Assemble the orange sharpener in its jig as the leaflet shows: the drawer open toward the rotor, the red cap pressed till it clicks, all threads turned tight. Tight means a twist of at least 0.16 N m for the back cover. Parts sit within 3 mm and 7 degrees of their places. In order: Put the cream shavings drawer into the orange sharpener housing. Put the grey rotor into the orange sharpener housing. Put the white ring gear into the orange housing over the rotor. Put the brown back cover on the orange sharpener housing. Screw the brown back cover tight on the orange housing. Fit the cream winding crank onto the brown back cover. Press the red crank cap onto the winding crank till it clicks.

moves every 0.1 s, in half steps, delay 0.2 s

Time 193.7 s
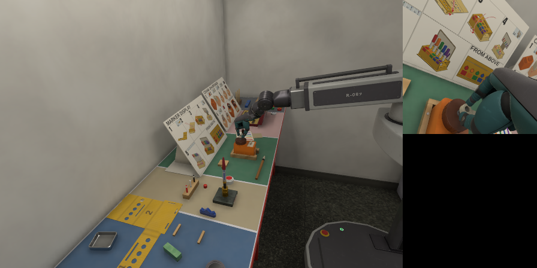C526 R542626499497600504429495570000t516538622i515565623m507532570r492528565l483531556e588572471

R499506502
R499504502
R499504502
hold
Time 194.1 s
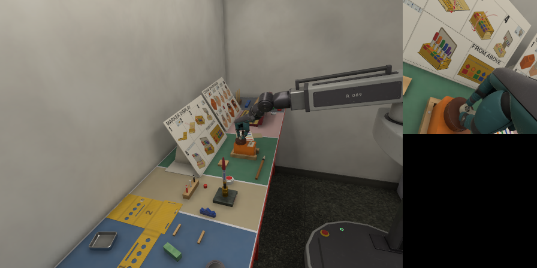C526 R542627499497600504429495570000t516538622i515565623m507532570r492528565l483531556e588573471

hold
R499500502499498502500
R499500502499494502500
R499502502500492500500
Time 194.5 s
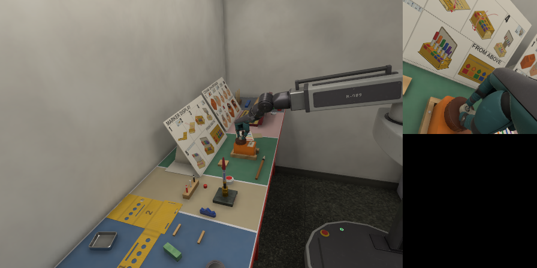C526 R542627499497600504429495570000t516538622i515565623m507532570r492528565l483531556e588574471

hold
hold
hold
Rt501509497i501493499r500500499
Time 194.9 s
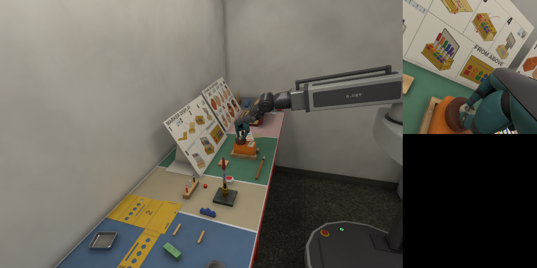C526 R542628499497600503426495567000t516538622i515565623m507532570r492528565l483531556e589574472

Rt500499500i500499500r500500501l501500500
Ri500501500r499500500l499500500
Rr500500499l499500500
Rt500500499i500501500r500500499l500500501
Ri500501500l501500500
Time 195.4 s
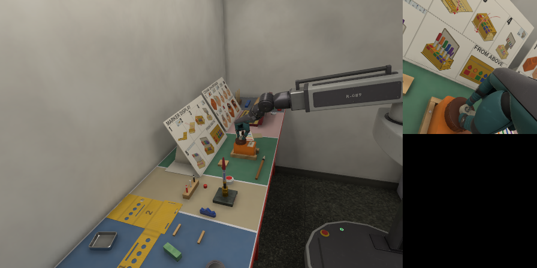C526 R542628499497600503426495568000t515536623i515566623m507532570r492528565l483531556e589574472

Rt500495500i499505500m500500501r500500501l501500501
Rt500487500i500509500m500502505r500501505l500499505
Rm500502507r500501506l500500509
Ri500504500m500502512l500501506
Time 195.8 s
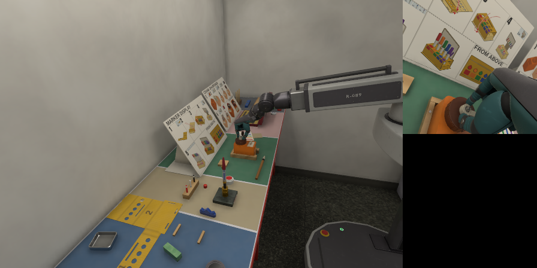C526 R542628499497600503426495568003t515533622i515570623m507533571r492528566l483531557e589574471

Ri500500499r499502505l499502508
Ri500498500m499502505r499502505
Ri500498500m499501503r499501503l500501506
Ri500498500m500501503r500501503l500501502
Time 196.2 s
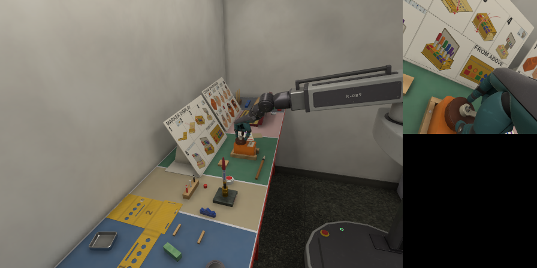C526 R542628499497600503426495568017t515523622i515574623m507535583r492530573l482531566e589574472

Rr500500502l500501502
hold
hold
R500484500t500502500i500499500
R498470496500498500500i500498500
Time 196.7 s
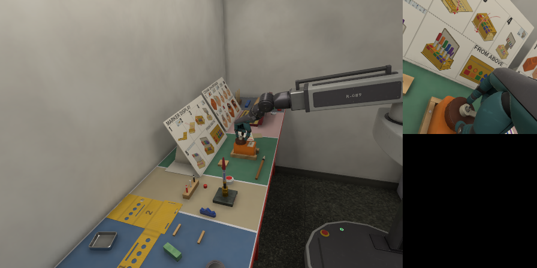C526 R542628499497600503426495568017t515523622i515572623m507536586r491531578l481532570e589574471

R486460475501492498500t500508498i500492499m500500499r500499498l501500499
R474460450502482497500t500502500i500498500m500500501r500500499l501500501
R460472428507462493500t500505499i500495499m499500500l501500500
R453490421511444491500t500498501i500503501m500500501l500500501
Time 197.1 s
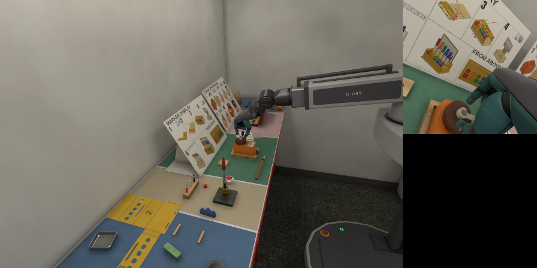C526 R540621496497600504424495564010t515527621i515567623m507536586r491531578l482532570e587568468

R450502418514432490500i500502500
R450508421516428491500
R451510424516426494500
R450514428517426497500
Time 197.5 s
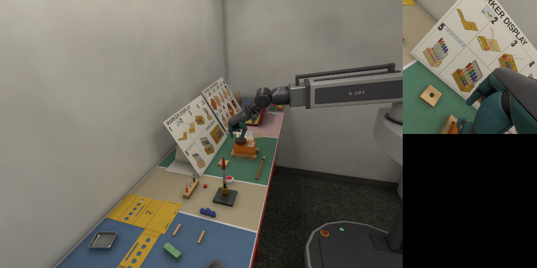C526 R531619480501599513404497528011t515527622i515569623m507536587r491531578l482532570e581567460

R450516428517428500500
R449518430518428503500
R446522431517430504500
R443526428515436506500
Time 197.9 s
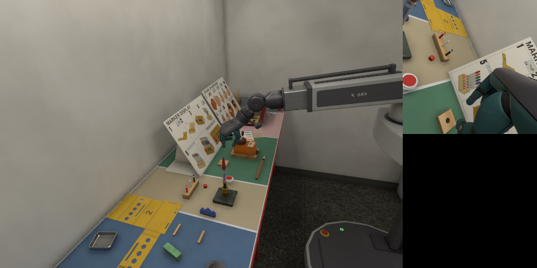C526 R520622464493597525403500476012t515526622i515569623m507536587r491531578l482532570e572569456

R438530428513454506500
R436532428510474507500
R438536435505488503500
R444538444
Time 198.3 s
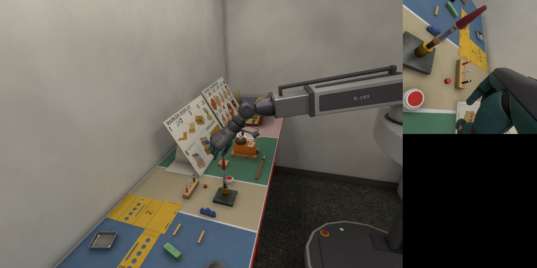C526 R507627449479593531420502440012t515526622i515569623m507536587r491531578l482532570e560575448

R454538458
R467534470
R481528482
R490520490
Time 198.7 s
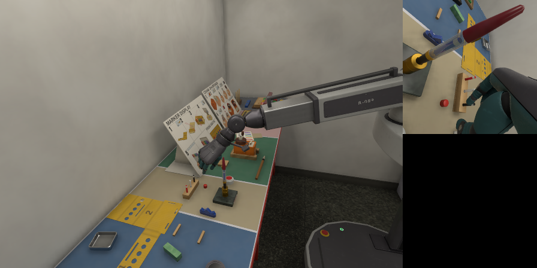C526 R496635439478592532422503438012t515526622i515569623m507536587r491531578l482532570e550582440

R495510497
hold
hold
R500510503
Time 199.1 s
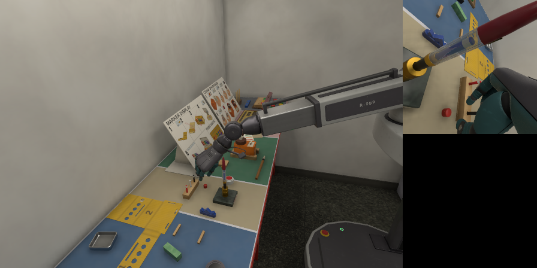C526 R494638436477592532422502438012t515526622i515569623m507536587r491531578l482532570e549584439

R499520504
R499532504
R499540504
R498538503
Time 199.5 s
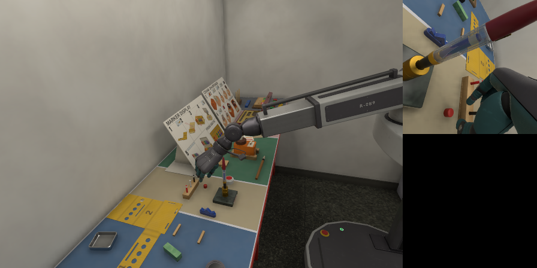C526 R494641437477592532422502438012t515526622i515569623m507536587r491531578l482532570e549588439

R499530502
R500520503
R500512503
hold
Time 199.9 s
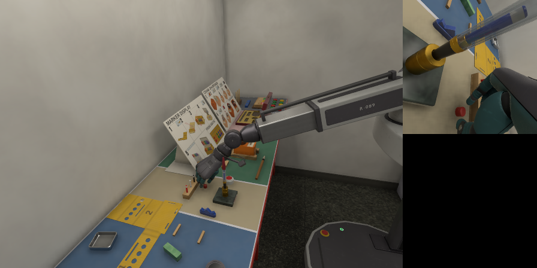C526 R494649437477592532422502438012t515526622i515569623m507536587r491531578l482532570e548593439

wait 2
Rt500504500
Rt500506500i500497500
Ri501494500
Rt500505500i501492499
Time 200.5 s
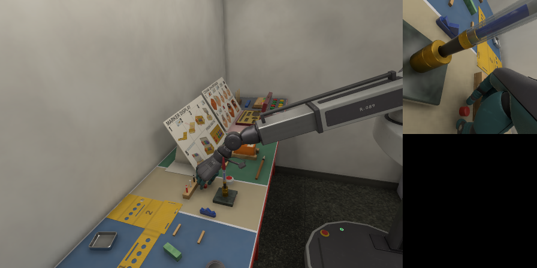C526 R494650437477592532422502438010t515528622i515569623m507536587r491531578l482532570e548594439

Rt500504500i501493499
Rt500504500i500499500
Rt500501500i499505501
Rt501506498i500499500m500500498r500500499l501500499
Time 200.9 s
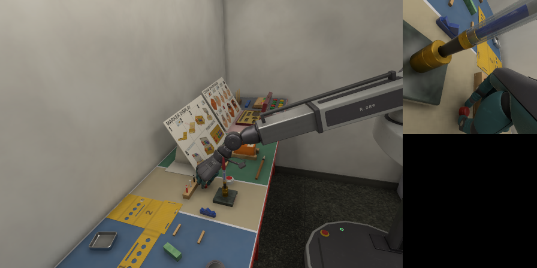C526 R494650437477592532422502438001t515533622i516562622m507536587r491531578l482532570e548594439

Rt501513495i501490498m500498496r500499496l502499496
Rt501516494i502484496m500498496
Rm500498496r500499496l502499496
Rt502515494m500498496r500499496l502500496
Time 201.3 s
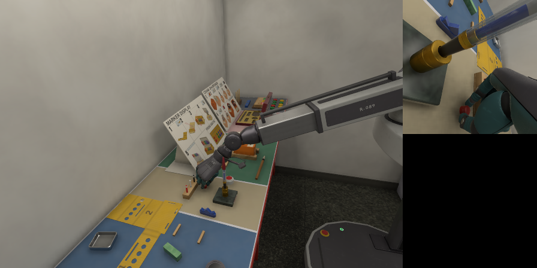C526 R494650437477592532422502438000t515537621i516562622m507535584r492531576l482531568e548594439

Rm500498496r500499496l501499496
Rm500499496r500499496l501499496
Rt502515495m500499496r500499496l500500496
R499492502m500499496r500499496
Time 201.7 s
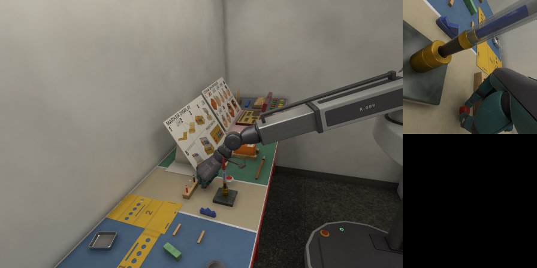C526 R494650437477592532422502438000t515537621i516562622m507533579r492529571l484530562e548594439

R500474503m500499496r500499496
R508450510m500499496r500500496l500501498
R520424524
R536414540500506500500m500500497r500500497
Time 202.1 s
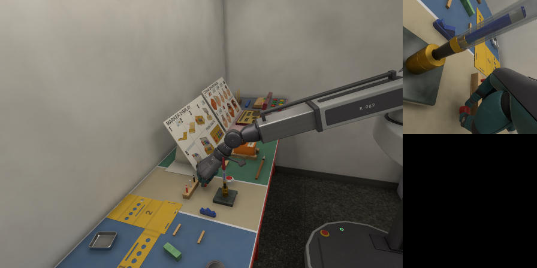C526 R494644437477592532422502438000t515537622i516562622m507532574r492528567l483531558e549589440

R549418556500516500500r500500497
R558430567500526500500
R565444577500536500500m500501498
R566456583500544500500
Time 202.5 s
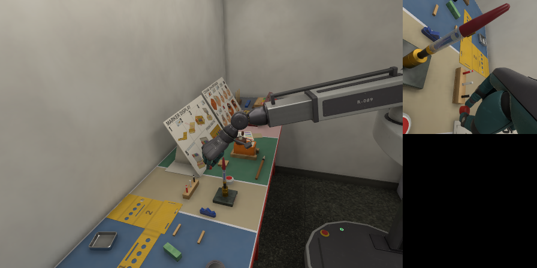C526 R504627448480592533416501446000t515537622i516562622m507532572r492529565l483531557e560575446

R566464587498550499500
R566468590498552499500
R566476590501552498500
R564482594501552498500
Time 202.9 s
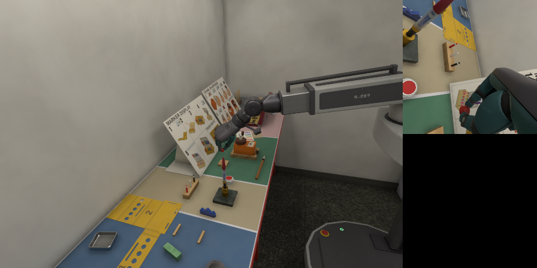C526 R519619465492593536403501478000t515537622i516562622m507533570r492529564l483531557e574567452

R563486598501550498500
R559492597501544498500
R553500591501536498500
R543510581503526500500
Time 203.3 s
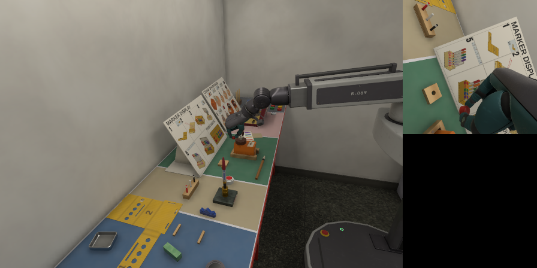C526 R534615485506593536401501512000t515537622i516562622m507533570r492529564l483531557e582565459

R532520566
R520526545
R509526526
R503520510
